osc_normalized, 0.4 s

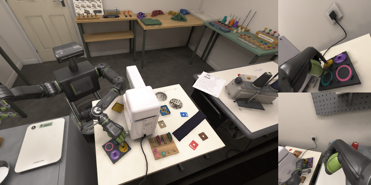R 520 -291 1139, 26 67 -69, 94 -35 2, 0, tips 21 44 80, 17 48 125, 6 44 74, -10 40 66, -22 39 60. L 691 -7 791, 49 12 -86, -84 -21 -50, 7, tips 15 -31 125, 16 -62 125, 7 -44 74, -10 -40 66, -21 -39 60. Base. Camera 953 -113 1515, -52 44 -73, 61 79 4

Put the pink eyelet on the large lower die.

[0.000, 0.000, 0.000, 0.000, 0.000, 0.000, 1.00, 0.000, 0.000, 0.000, 0.000, 0.000, 0.000, 0.000, 0.000, 0.000, 0.000, 0.000, 0.000, 0.000, 0.000, 0.000, 0.050, 0.014, 0.001, 0.000, 0.000, 0.000, 0.86, 0.000, 0.000, 0.000, 0.000, 0.000, 0.000, 0.000, 0.000, 0.000, 0.000, 0.000, 0.000, 0.000, 0.000, 0.000, 0.000, 0.000, 0.000]
